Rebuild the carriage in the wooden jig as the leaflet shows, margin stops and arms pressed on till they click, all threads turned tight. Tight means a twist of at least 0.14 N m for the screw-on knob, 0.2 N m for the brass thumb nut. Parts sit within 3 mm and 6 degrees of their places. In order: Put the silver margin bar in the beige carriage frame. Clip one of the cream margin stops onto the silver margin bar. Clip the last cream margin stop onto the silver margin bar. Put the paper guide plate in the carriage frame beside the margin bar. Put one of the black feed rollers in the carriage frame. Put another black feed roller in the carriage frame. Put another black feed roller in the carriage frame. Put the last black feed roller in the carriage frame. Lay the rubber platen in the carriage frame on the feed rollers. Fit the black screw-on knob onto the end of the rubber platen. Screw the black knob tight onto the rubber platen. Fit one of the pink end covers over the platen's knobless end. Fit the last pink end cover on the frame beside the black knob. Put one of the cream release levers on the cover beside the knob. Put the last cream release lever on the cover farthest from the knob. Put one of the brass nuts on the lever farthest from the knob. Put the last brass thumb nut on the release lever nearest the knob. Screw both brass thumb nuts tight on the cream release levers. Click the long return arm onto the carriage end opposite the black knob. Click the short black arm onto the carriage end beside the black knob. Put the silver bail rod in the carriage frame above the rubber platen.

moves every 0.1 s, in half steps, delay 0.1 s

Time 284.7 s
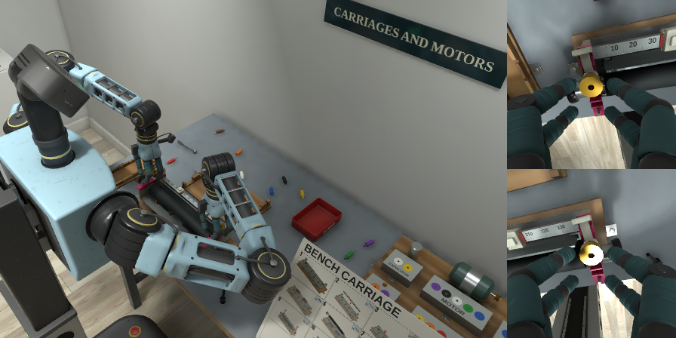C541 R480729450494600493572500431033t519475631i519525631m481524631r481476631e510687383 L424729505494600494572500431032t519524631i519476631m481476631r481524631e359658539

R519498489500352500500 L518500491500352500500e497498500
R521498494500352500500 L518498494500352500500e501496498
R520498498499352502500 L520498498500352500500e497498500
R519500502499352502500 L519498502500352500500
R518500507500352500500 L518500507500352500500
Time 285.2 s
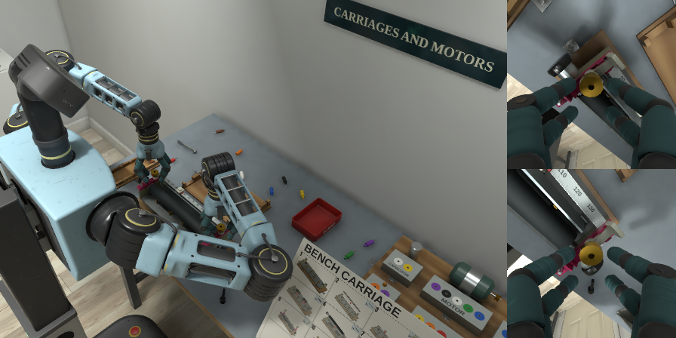C541 R484729448502600491598500520033t519475631i519525631m481524631r481476631e511684383 L428729504502600492598500520032t519524631i519476631m481476631r481524631e358658539

R516500513500352500500 L517500511500352500500
R513498516500352500500 L513500516500352500500e500496500
R509498518500360500500 L510500516500360500500
R506498512500400500500 L506498512500398500500
R502498507500446500500
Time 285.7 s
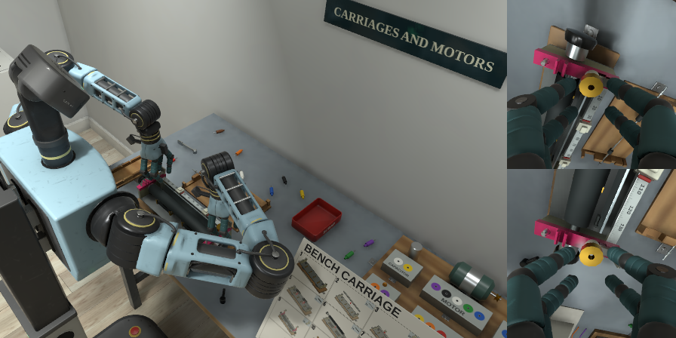C541 R487729452509600498525500597033t519475631i519525631m481524631r481476631e512681383 L431729508508600498525500597032t519524631i519476631m481476631r481524631e358657539

R500500500 L499498502
R498500499500496500500
hold
hold
R498498496500504500500t500510501i500495500m500495500r500506500 L500500497501504498500t500494500i500505500m500505500r500495500
R498498496500508500500 L498500496501508498500
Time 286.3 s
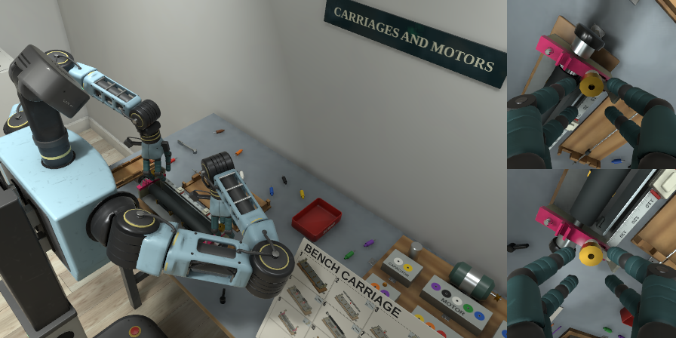C541 R487729452509600498517500598030t519477631i519524631m481523631r481477631e512681383 L431729508508600498517500599030t519523631i519477631m481477631r481523631e358657539

R498498496500510500500t500505500i500495500m500495500r500506500 L498500496500510500500t500494500i500505500
R498500496500520500500i500495500m500495500r500505500 L497498495500518500500t500495500i500505500m500505500r500495500
R496500492500556500500i500498500m500495500 L495498491500556500500t500499499i500505500r500495500
R491500485500598500500t500511497i500489496m500489496r500511496 L491498485500598500500t500491496i500512496m500511496r500489496
R487498481501630498500t500519493i500478490m500479490r500522489 L487500481500632500500t500483493i500523490m500521491r500480491e503500500
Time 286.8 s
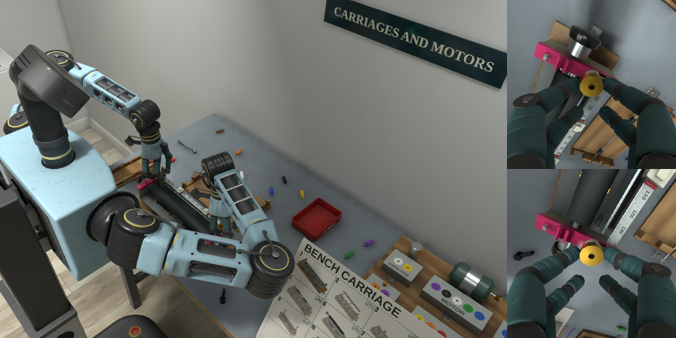C541 R487729451508600496536500593022t519481631i519519631m481516631r481484631e512681383 L431729507508600497536500593021t519519632i519481632m481484631r481516631e358658539

R483498483501644498500t500524489i500469484m500473484r500528483 L483500483500644500500t500478490i500531483m500527485r500474485e503498500
R482498488501648498500t500522490i500470485m500481489r500520488 L480498486500648500500m500520488r500480488e506496499
R479498491500648500500t500519491i500473486m500486492r500514492 L479498491500648500500t500478490i500531483m500517490e502500501
R478498495500648500500t500518492i500474487m500488493r500512493 L478498495500648500500r500483490e502502501
R479498501500648500500i500475488m500488494r500512494 L477498500500648500500e506500499
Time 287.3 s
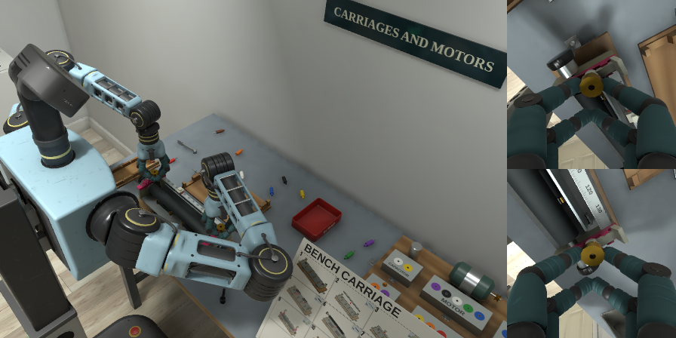C541 R483729448502600491599500517018t519484631i519518631m481506626r481495626e511684383 L427729504501600491599500517018t519517631i519483631m481495626r481506626e358658539

R479498504500650500500 L478498505500648500500e503500500
R481498508501650498500 L480498509500648500500e503496500
R483498512501650498500 L481498513500648500500
R486498514501648498500t500517493m500489494r500511494 L485498516500648500500
R492498517500648500500i500476489 L491498518500648500500
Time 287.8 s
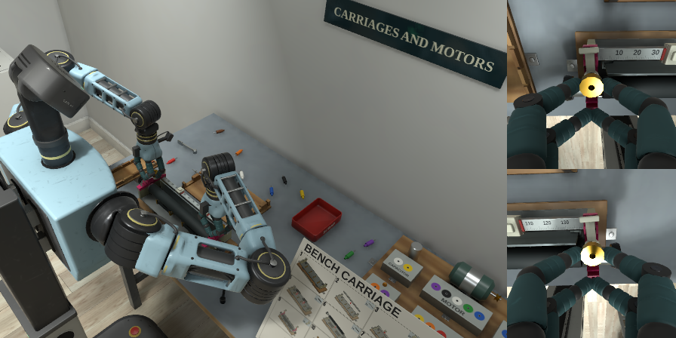C541 R479729450493600495562500421018t519484631i519518631m481506627r481495627e510687383 L423729506493600494562500421017t519517631i519483631m481495626r481506626e359658539

R493498518500648500500 L494498521500648500500e506496499
R499498517500650500500 L499498520501648498500e503494500
R503498518501650498500 L504498521501648498500e500494500
R507498516501648498500 L509498518501648498500e500496500
R510498513500648500500t499516493i500477490m500490495r500510495 L513498516500648500500e503496500
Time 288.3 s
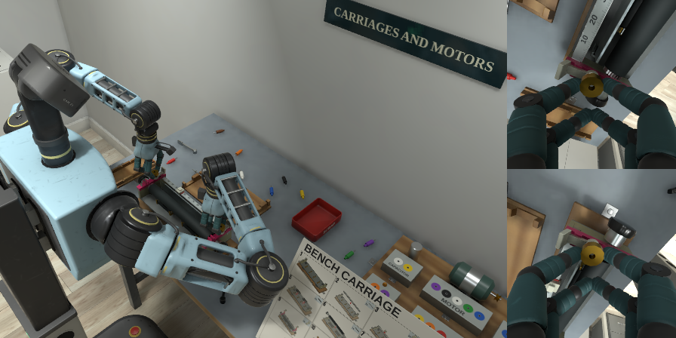C541 R479729455493600504451500413018t519484631i519518631m481506627r481495627e509691383 L422729511493600504451500413017t519517631i519483631m481495626r481506626e359657539

R514498511500648500500 L516498513500648500500e503496500
R515498507500642500500 L518498509500640500500
R510498503501602498500 L512498504500600500500
Rt501517493i500476489m500489494r500511494 L507498501500554500500
R498498499500518500500
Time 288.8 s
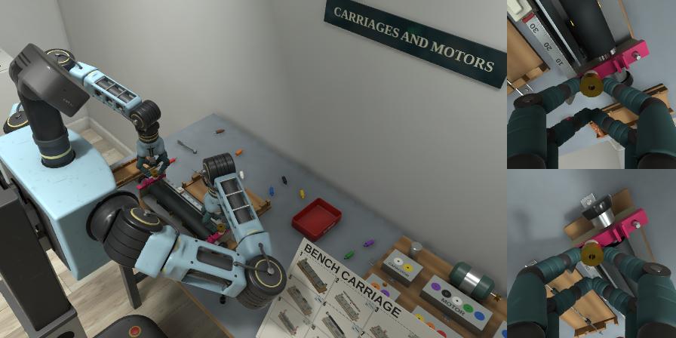C541 R482729457498600509402500481018t518484631i519518631m481506627r481495627e508693383 L426729513498600509402500480017t519517631i519483631m481495626r481506626e359657539

hold
hold
hold
R496498499500492500500t500509497i500487495m500494497r500506497 L497498497500492500500t500489496i500517493m500509496r500491496
R494498498500478500500t499500500i500499500m500500501r500499500 L495498496500478500500t499500500i500501500m500499500r500499500
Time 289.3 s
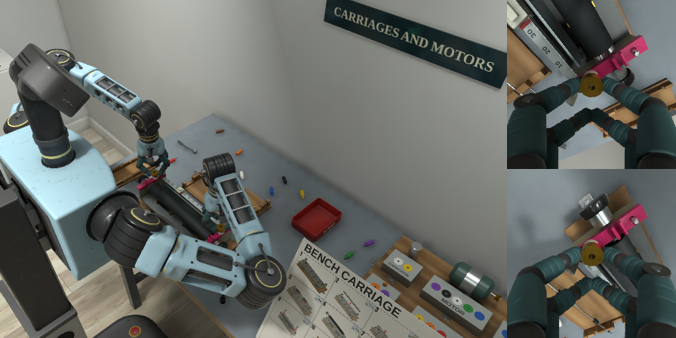C541 R482729457498600508402500483018t519484631i519518631m481506627r481495627e508693383 L426729513498600509402500482018t519517631i519483631m481495626r481506626e359657539

R488498496500438500500t500498500i500502500m500502500r500498500 L489498494500438500500t500502500i500498500m500498500r500502500
R483498492500396500500t500496500i500504500m500504500r500496500 L486498491501398498500t500504500i500496500m500496500r500504500
R482498488500366500500t500494500i500507500m500510501r500490502 L482498488501366498500t500506500i500494500m500490502r500510502e504498498
R483500483500356500500t500494500m500512503r500487503 L484500485500356500500t500506500i500494500m500488503r500512503
R488500480500354500500t500497500i500502500m500511503r500488503 L487500481500352500500t500503500i500497500m500488503r500512503
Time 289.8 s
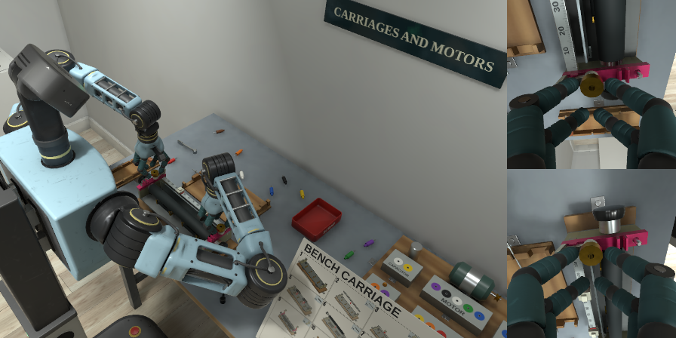C541 R480729456494600506428500430030t519477631i519523631m481513628r481488628e508691383 L423729512494600507428500430029t519523631i519478631m481488628r481512628e359657539

R490500477500352500500m500508502r500491502 L492500478500352500500m500491502r500509502
R495498478500352500500m500505501 L496500476500352500500t500499500r500506502
R500498477500352500500m500504501 L499500476500352500500e500502500
R505498478499352502500r500498501 L503498477500352500500m500498501e500498500
R509500479499352502500 L508498481500352500500e497498500
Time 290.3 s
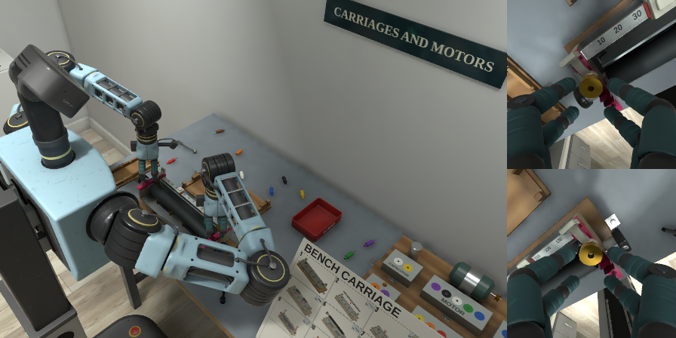C541 R478729452492600498527500404033t519475631i519524631m481523631r481477631e510689383 L422729508492600498527500404032t519524631i519475631m481477630r481523631e359658539

R512500482499352502500 L512498482500352500500e500500500
R515500484500352500500 L516500487500352500500e497500500
R519498489500352500500 L519500489500352500500
R519498495500352500500 L519500495500352500500
R520498498500352500500 L520498498500352500500
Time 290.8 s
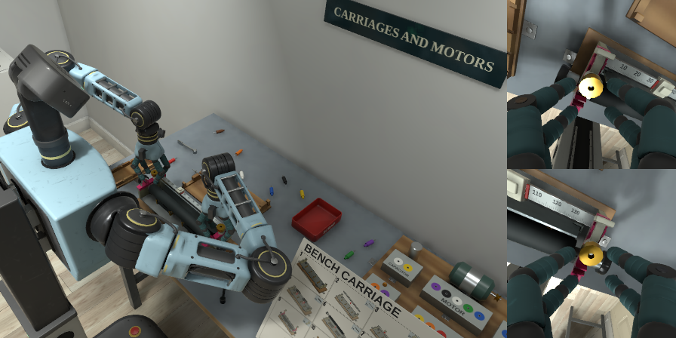C541 R482729448499600491599500488033t519475631i519524631m481524631r481476631e511685383 L426729504499600491599500488032t519524631i519475631m481476631r481524631e358658539

R520500504500352500500 L519498502500352500500
R518500507500352500500 L518500507500352500500e500496500
R517498511500352500500 L517500511500352500500
R513498516500352500500 L513500516500352500500
R510498516500360500500 L510498516500360500500
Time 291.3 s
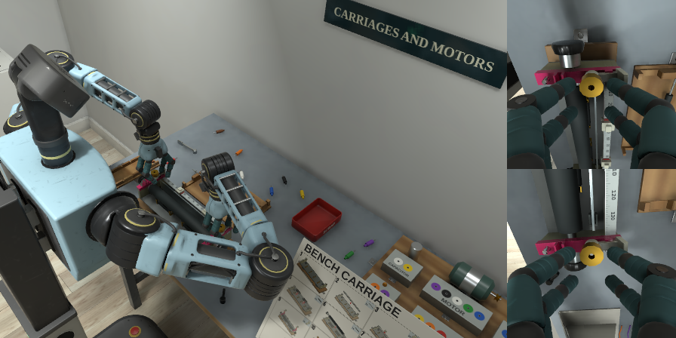C541 R486729450507600495558500581033t519475631i519524631m481524631r481476631e512682383 L430729506507600495558500582032t519524631i519475631m481476631r481524631e358658539

R506500512498400499500 L506498512500398500500
R501500506498446499500
L499500502
R498498499500496500500
hold
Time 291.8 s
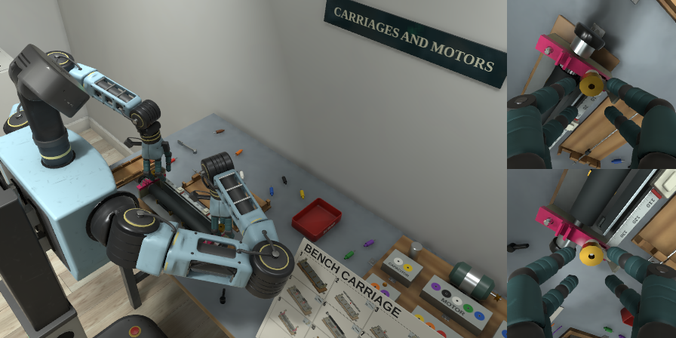C541 R487729452509600498517500599033t519475631i519524631m481524631r481476631e512681383 L431729508508600498517500599032t519524631i519475631m481476631r481524631e358658539

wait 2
R498500499500504500500t500506500i500495500m500495500r500506500 L498498496503504500500t500495500i500506500m500505500r500495500
R498500499500508500500 L498496496503508500500
R497500497500510500500t500506500i500495500m500495500r500506500 L498496496503510500500i500506500m500505500r500495500
R498498496500520500500t500505500i500495500m500495500r500505500 L498498496500518500500t500495500i500506500m500505500r500495500
R495498491500556500500t500501500i500495500m500495500 L495498491500556500500t500497499i500506498m500505498r500495498e497494500
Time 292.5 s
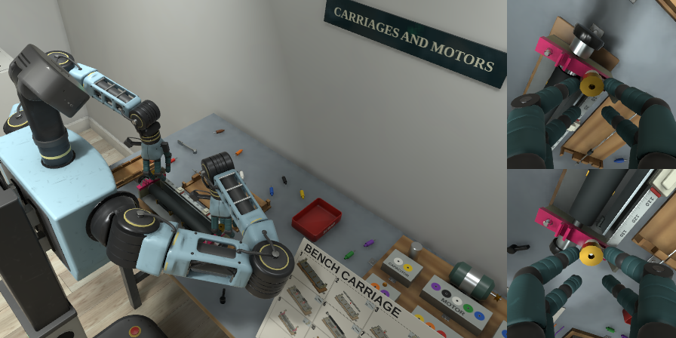C541 R487729452509600498520500598023t519481631i519520631m481520631r481481631e512681383 L431729508509600499520499598023t519520631i519480631m481480631r481519631e358658539

R491498485500598500500t500508497i500489496m500490496r500511496 L491500485500598500500t500489496i500518493m500516494r500484494e500496500
R488500483501630498500t500516493i500478490m500480491r500521490 L487500481500632500500t500482492i500528486m500526487r500474487e500496500
R484500482501644498500t500522490i500470484m500474485r500528484 L484500482500644500500t500480490i500531483m500525486r500475486e503500500
R480500486501648498500i500470484m500480488r500521487 L480498486500648500500t500479491i500532483m500519490r500481490e500500500
R479498491500648500500t500522490i500469483m500482489r500518489 L478498490500648500500m500518490r500482490e500500500
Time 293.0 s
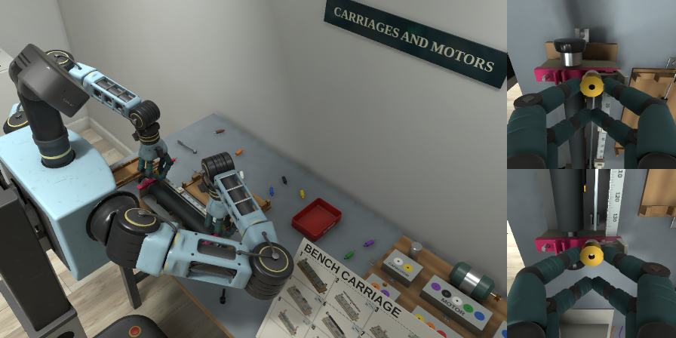C541 R486729449506600493576500565018t519483631i519518631m481506627r481495627e512683383 L429729505506600494576499565018t519517630i519483631m481495626r481505626e358657539

R478498495500648500500m500482490 L477498494502648501500
R477498500500648500500 L477498500502648501500
R478498505501648498500 L478498505502648501500
R480498509501648498500e497508500 L480498509499648502500
R483498512501650498500 L483498512500648500500
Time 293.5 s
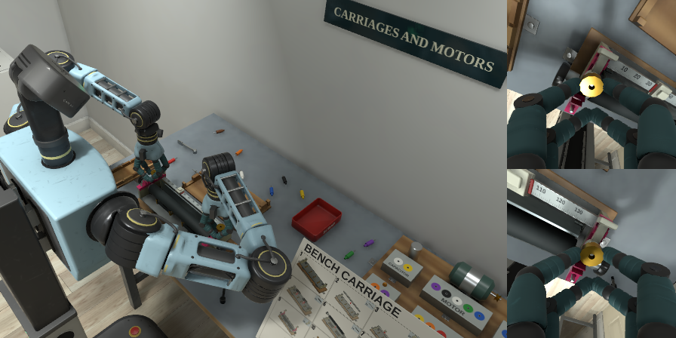C541 R481729449497600491593500464018t519484631i519517631m481506627r481496626e511686383 L425729504497600493593500464017t519517630i519483631m481495627r481505627e358658539

R486498514500650500500 L485498516500648500500e507494498
R489498517500650500500 L491498518500648500500e506492499
R493498518500648500500 L495498519502648501500e508492499
R498498519501648498500 L499498520502648501500e506494499
R502498520501648498500 L502498520500648500500e504494498
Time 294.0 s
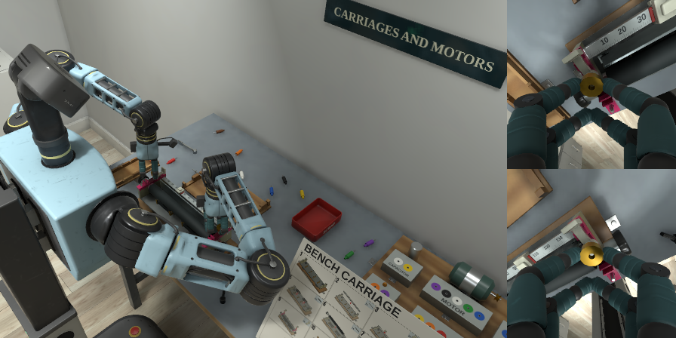C541 R478729452491600498512499401018t519484631i519517631m481506627r481495626e510689383 L422729508491600499513500401017t519517630i519483631m481495627r481505627e359657539

R506498518501648498500 L509498518500648500500
R510498516501648498500 L513498516500650500500
R514498511501648498500 L516498513500650500500
R517498508500640500500 L517498508500640500500
R512498504500600500500 L513498503500600500500
